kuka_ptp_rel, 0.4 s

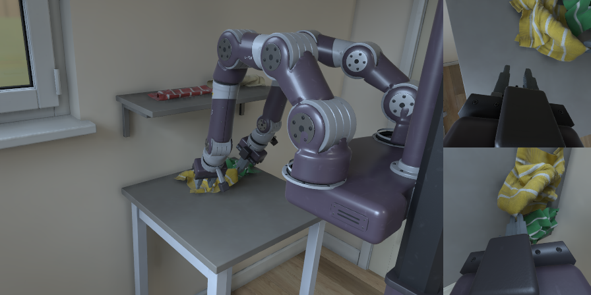R joints -14 54 16 96 12 -15 -96, 543 -79 864, 47 6 -88, 87 12 48, 3. L joints -5 42 37 95 -20 -29 4, 516 110 871, 54 -22 -81, -38 -93 0, 31. Torso joints 779. Base. Camera -332 803 1407, 70 -63 -35, -66 -75 5

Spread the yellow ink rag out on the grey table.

R: PTP_REL {A1 -1.30, A2 -5.57, A3 3.50, A4 7.49, A5 -2.94, A6 -4.23, A7 3.43}
R: GRIP(0.0)
